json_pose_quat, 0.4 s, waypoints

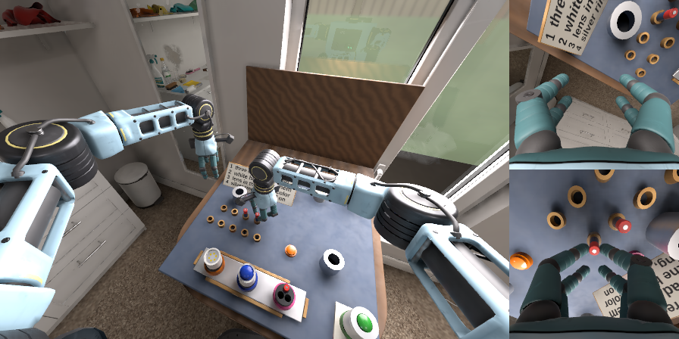R 482 29 59, 0 0 -100, 82 58 0, 13, tips 19 -14 131, 19 15 131, -19 14 131, -19 -14 131. L 587 229 152, 0 0 -100, -97 -26 0, 69, tips 19 43 131, 19 -43 131, -19 -42 131, -19 42 131. Base. Camera 137 12 597, 71 9 -69, 13 -99 0
{"right": {"position": [0.482, 0.029, 0.059], "rotation": [0.001, 0.459, 0.888, 0.001], "gripper": 0.013, "thumb": [0.019, -0.014, 0.131], "index": [0.019, 0.015, 0.131], "middle": [-0.019, 0.014, 0.131], "ring": [-0.019, -0.014, 0.131]}, "left": {"position": [0.587, 0.229, 0.152], "rotation": [0.000, -0.794, 0.608, 0.001], "gripper": 0.069, "thumb": [0.019, 0.043, 0.131], "index": [0.019, -0.043, 0.131], "middle": [-0.019, -0.042, 0.131], "ring": [-0.019, 0.042, 0.131]}, "base": [0.000, 0.000, 0.000]}

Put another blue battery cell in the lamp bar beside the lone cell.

{"right": {"position": [0.481, 0.028, 0.067], "rotation": [0.001, 0.488, 0.873, 0.000], "gripper": 0.000, "thumb": [0.019, -0.003, 0.127], "index": [0.019, -0.001, 0.125], "middle": [-0.019, -0.003, 0.124], "ring": [-0.019, 0.002, 0.124]}, "left": {"gripper": 0.070}}
